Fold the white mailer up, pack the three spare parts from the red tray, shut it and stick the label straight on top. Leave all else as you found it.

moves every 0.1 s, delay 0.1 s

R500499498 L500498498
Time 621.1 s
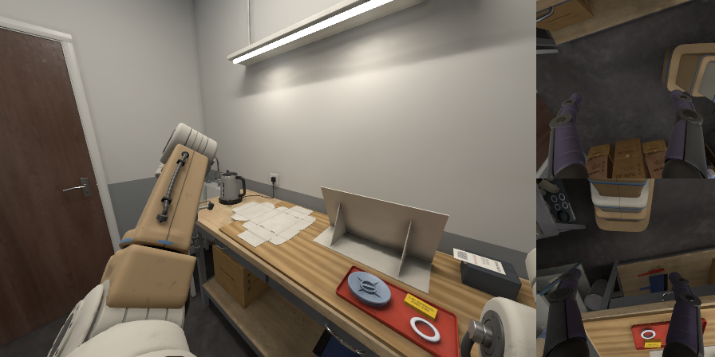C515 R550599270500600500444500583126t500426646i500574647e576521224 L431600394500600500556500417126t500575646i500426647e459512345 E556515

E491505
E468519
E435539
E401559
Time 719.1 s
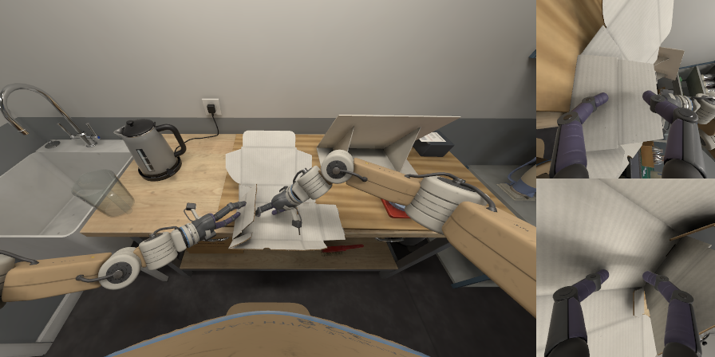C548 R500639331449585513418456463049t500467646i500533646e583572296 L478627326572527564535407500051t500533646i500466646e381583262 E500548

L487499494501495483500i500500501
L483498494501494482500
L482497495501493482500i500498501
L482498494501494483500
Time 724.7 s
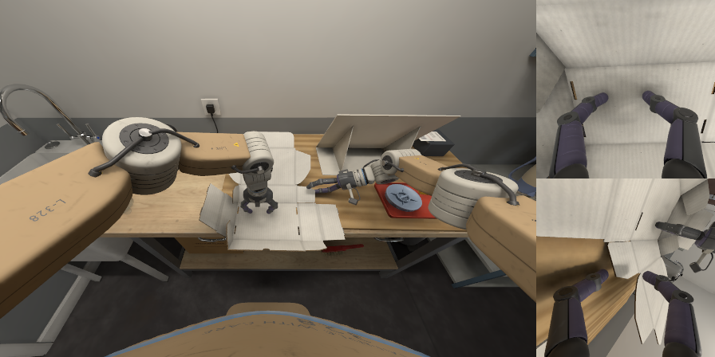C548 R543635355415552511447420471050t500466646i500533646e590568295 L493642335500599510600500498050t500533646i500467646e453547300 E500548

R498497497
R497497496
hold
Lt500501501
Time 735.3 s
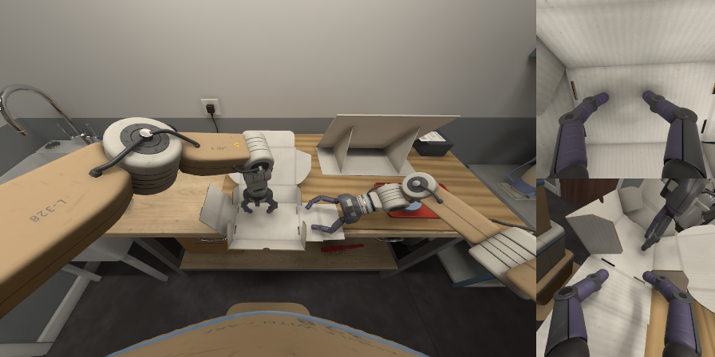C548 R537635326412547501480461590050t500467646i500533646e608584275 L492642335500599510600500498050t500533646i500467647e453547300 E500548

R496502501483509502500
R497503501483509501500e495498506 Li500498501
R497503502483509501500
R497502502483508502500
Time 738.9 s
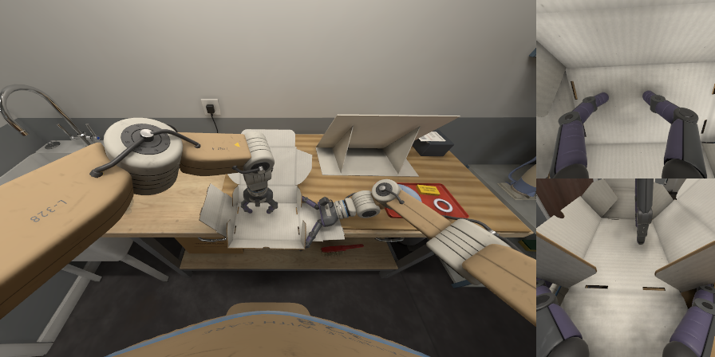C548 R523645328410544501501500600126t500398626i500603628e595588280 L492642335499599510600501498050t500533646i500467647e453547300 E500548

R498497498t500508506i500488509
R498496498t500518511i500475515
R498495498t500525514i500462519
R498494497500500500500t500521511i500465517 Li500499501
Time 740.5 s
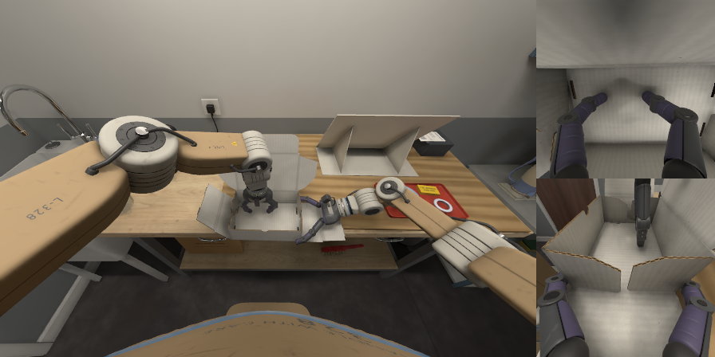C548 R524642327410544501501501600126t500417639i500580640e598588279 L493642335501599511600499498051t500532645i500465647e452547300 E500548

Ri500463509 Lt500503502
L498498493t500504502
L498485484i500505500
L497476481500498498500i500501500
L494474486502494492500t500499499i500499499
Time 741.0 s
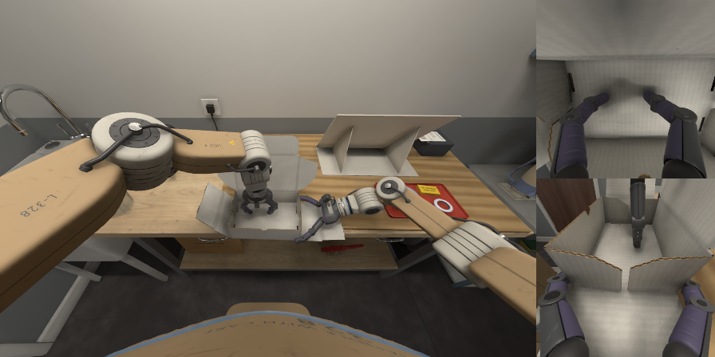C548 R524641328410543501502501600126t500418640i500580641e598588278 L493639332501599511600499498050t500535647i500468647e450545301 E500548

R499499497 L490476492503492487500t500498499i500498500
L486477495504491484500
L484477496504490484500i500499500
L481476496505490484500
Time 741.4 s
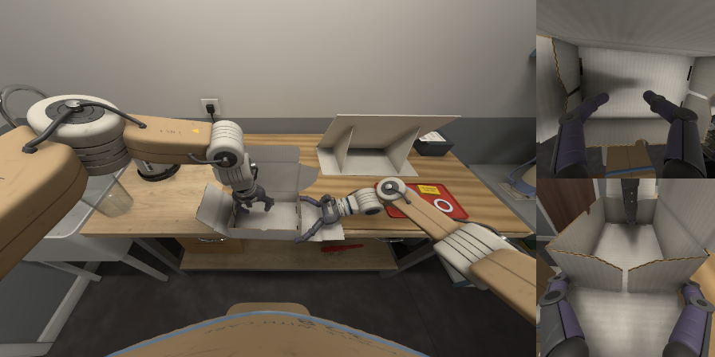C548 R524641327410544501502500600126t500418641i500580641e598589277 L490630329516597517598483507050t500534646i500467647e431540304 E500548

L478476496505490484500
L475477496505490484500
R499499498 L473478496504491484500
L471478496505491484500
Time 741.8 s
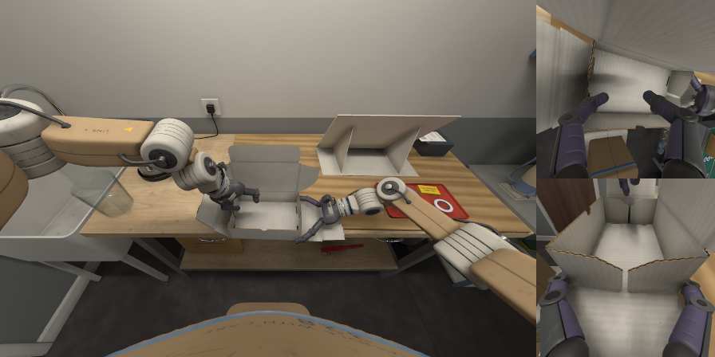C548 R524641327410544501501500600126t500418641i500580641e599589277 L482619328535589528589459520050t500534646i500467647e406540300 E500548

L469479497505491484500
Rt500523507i500462509 L468480497505491484500
L469481497505491484500
L468482496505490483500
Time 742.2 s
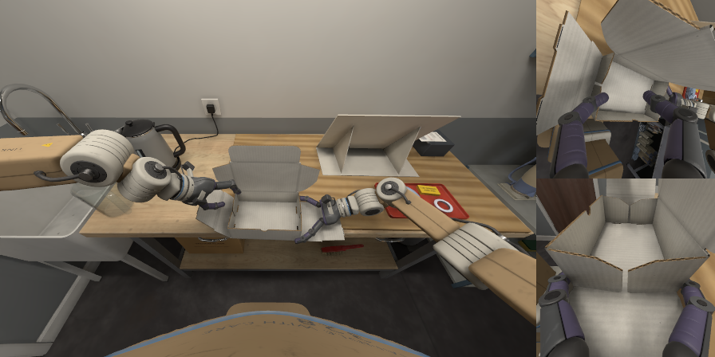C548 R524641327410544501501500600126t500418641i500580641e599589278 L469610327550577540574438527050t500534646i500467647e383543286 E500548

L469483496505490483500
R500499498 L470485497505491484500
L470487498505491484500
L472490497506491484500
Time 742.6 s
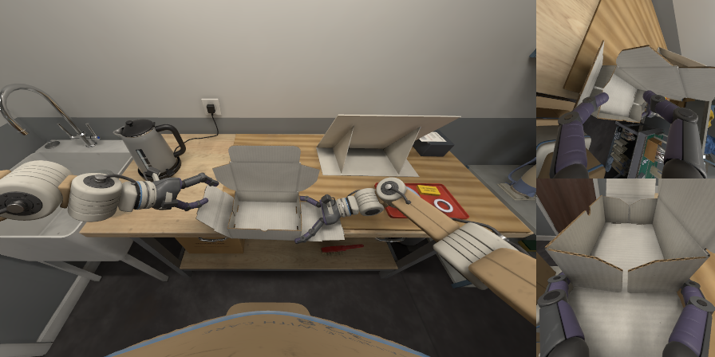C548 R524641327410544501501500600126t500418640i500580641e599589278 L455602327560558555550419531050t500534646i500467647e364548259 E500548

L474492497506490484500
R501499499 L476495498505490484500
L479498498505490483500
L483501498506491484500
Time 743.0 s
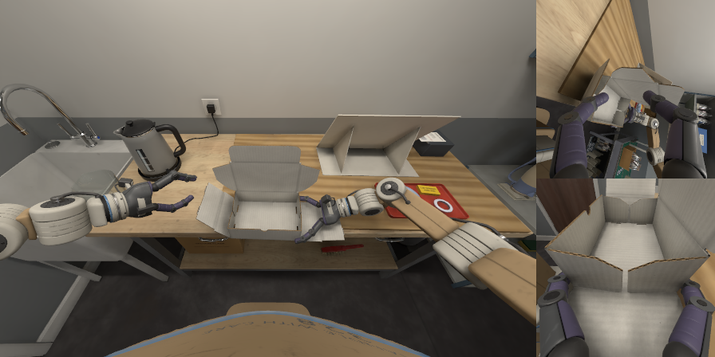C548 R524642328410544501501500600126t500418640i500580641e599589278 L444599327563539567525408530050t500534646i500467647e360549245 E500548

L487505497506491484500
Rt500522507i500461509 L490509497506490484500
R500499499 L494512498506490483500
L499516498506490483500
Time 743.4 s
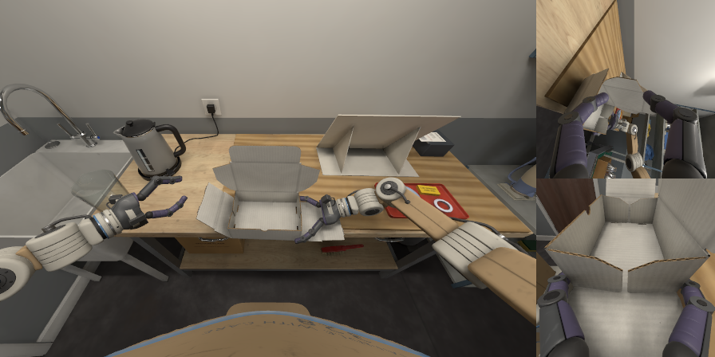C548 R524642328410544501501500600126t500418640i500580641e599589278 L438602326560518578498403524050t500534646i500467647e361556246 E500548

L504520498505490484500e519543520
R501499498 L509524498505490484500e526550520
L516530498506489484500e536560515
L523534498506489484500e545567502
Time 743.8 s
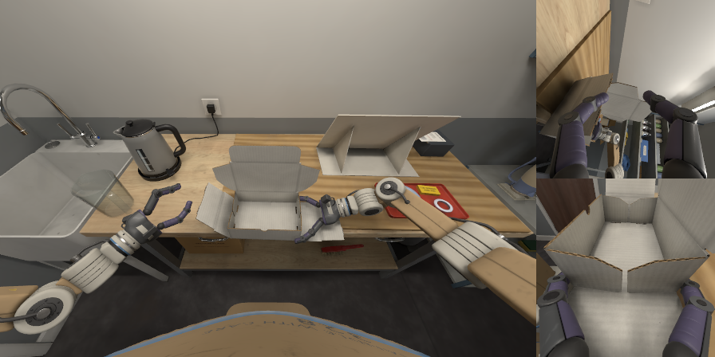C548 R524642328410544501502500600126t500418640i500580641e599589278 L439611326550499587472405515050t500534646i500467647e371577252 E500548

R501499499 L527536498505490485500e551566487
L530537498504491486500e557561478
L525531498503493490500e551545478
L515519499501495494500e534526485
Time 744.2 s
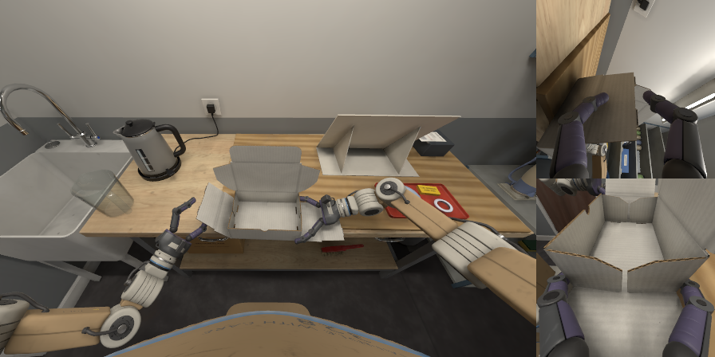C548 R524642328410544501502500600126t500418640i500580641e598589278 L450626325537483591452412503050t500534646i500467647e393601245 E500548

L506507500e515509494
Le505503499
hold
hold
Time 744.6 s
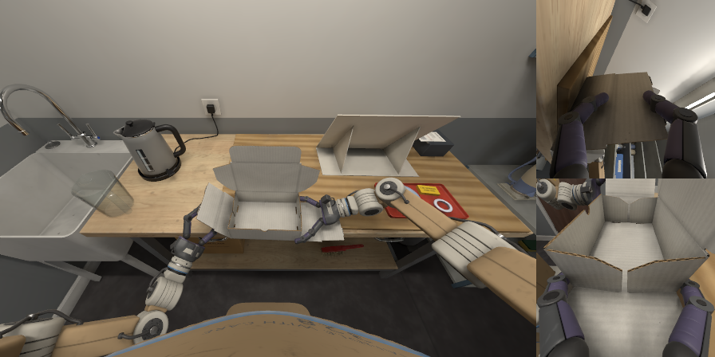C548 R524642328410544501502500600126t500418640i500580641e598588279 L452630326533481592449414501050t500534646i500467647e397604243 E500548

hold
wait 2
R501499498 L499499499
hold
hold
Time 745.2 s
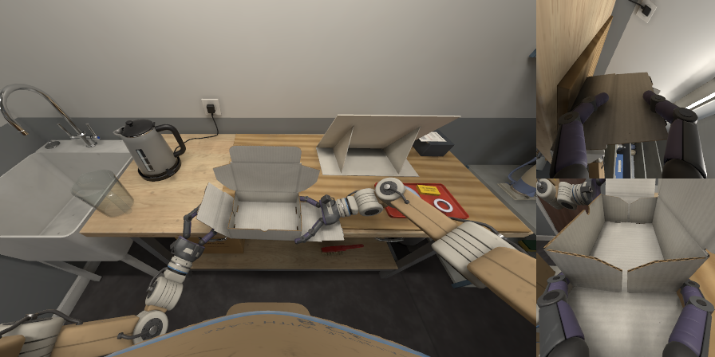C548 R524642328410544501502500600126t500418640i500580641e598589278 L452630326533482592449414501050t500534646i500467647e396604243 E500548

hold
L507496501500501500500
L514493502501503502500e501500501
L516492502502505509500e494496504
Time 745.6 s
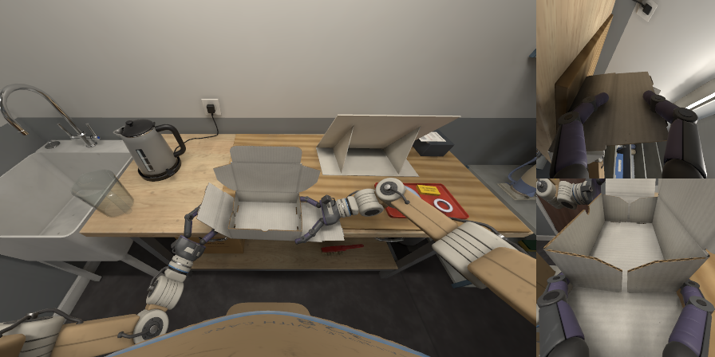C548 R524642328410544501502500600126t500418640i500580641e598589278 L455629326535482592450413502050t500534646i500467647e397604244 E500548

L514492502504507514500
R500499499t500522507i500460508 L512492502504508516500
L511493502503508517500
L511494502503508518500
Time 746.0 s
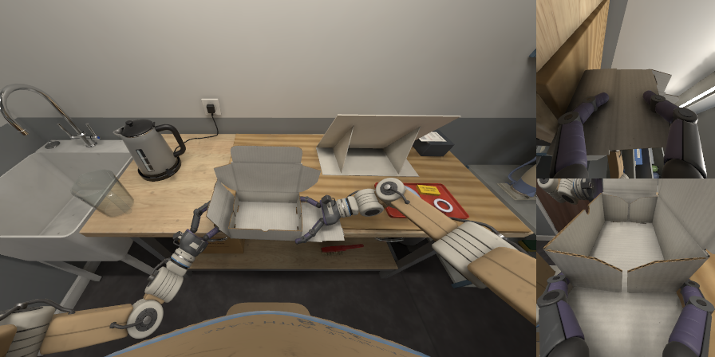C548 R524642328410544501502500600126t500418640i500580641e598588278 L460626327547486587468405502050t500534646i500467646e393601247 E500548

L512495502503509518500
L513495502502509517500
Rt500519507i500465509 L512496501501508517500
R499499498t500518506i500468508 L510497500501507518500
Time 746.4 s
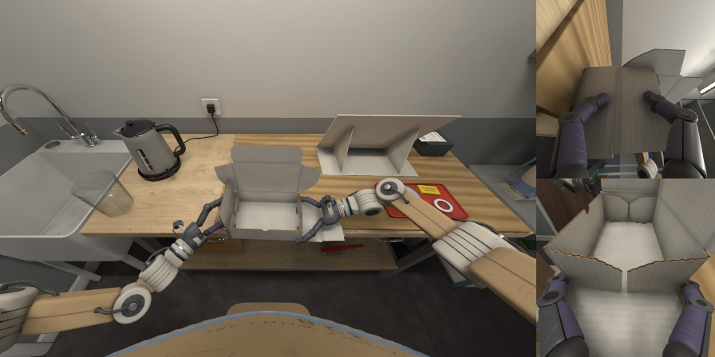C548 R525642328410544502502500600126t500418640i500579641e598588278 L465625328559497581494400501050t500534646i500468646e386594253 E500548

Rt500521507i500462508 L508498500501507518500e489480517
Rt500522507i500461508 L508498500500506518500e491481518
Rt500527509i500455509 L508499500500505518500t500499499i500498501
R498498498 L508500499500506518500t500498499
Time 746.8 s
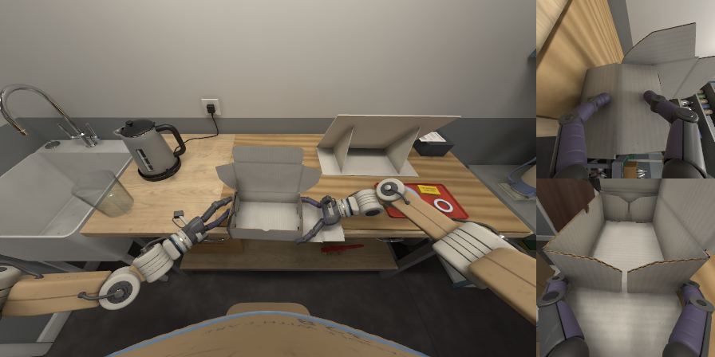C548 R525643328410544502502500600126t500418640i500579641e598589278 L468625329564515575525403499050t500535646i500468646e380584260 E500548

R498498498 L508501500500508518500i500497501
Rt500520508i500466509 L508502500500508518500
Ri500467509 L507503500500507518500t500497500
Rt500526509i500458509 L507503500500506519500t500498500i500501500
